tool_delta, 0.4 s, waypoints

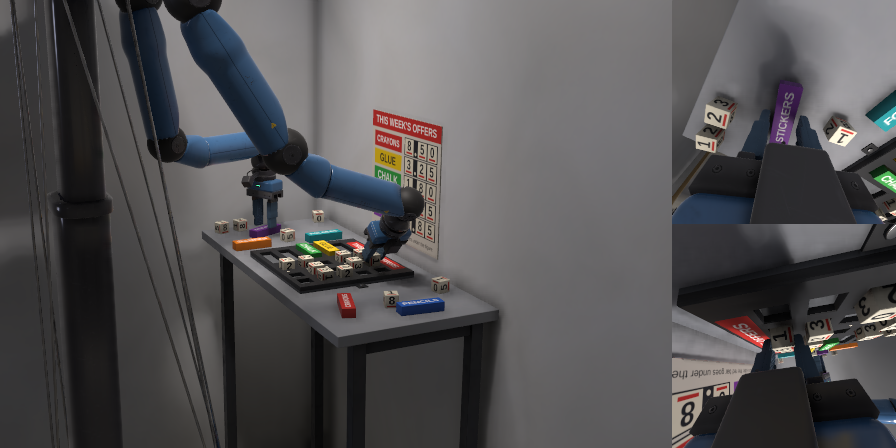R 95 618 2113, -30 71 64, -90 0 -43, 29. L -194 627 2451, 0 100 0, 79 0 -62, 39. Base. Camera 663, 0 25 97, 100 -1 0

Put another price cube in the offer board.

R506500505500500500495 L500500511500500500500 B500500500
